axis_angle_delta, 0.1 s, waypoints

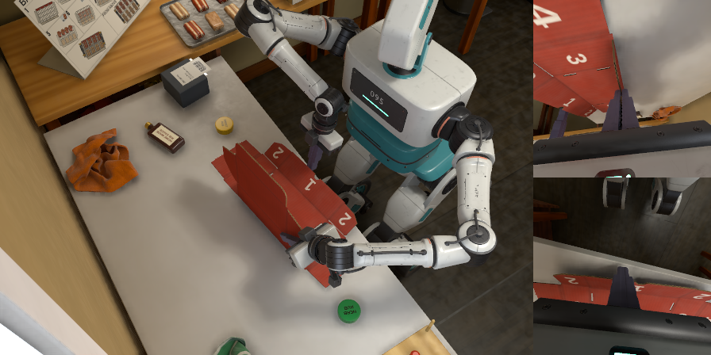R 317 -57 37, 18 -1 -98, 2 100 -1, 0. L 536 92 76, 1 -72 -70, 100 -1 3, 2. Base. Camera 959 613 1388, -32 -45 -84, -78 62 -3

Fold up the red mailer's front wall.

right position: 3.0 0.2 2.1; rotation: 0.46 -0.88 0.10 1.0
left position: -0.5 -0.3 -0.6; rotation: 0.09 0.61 -0.79 1.4; gripper: 0.0
base: 0.0 0.0 0.0
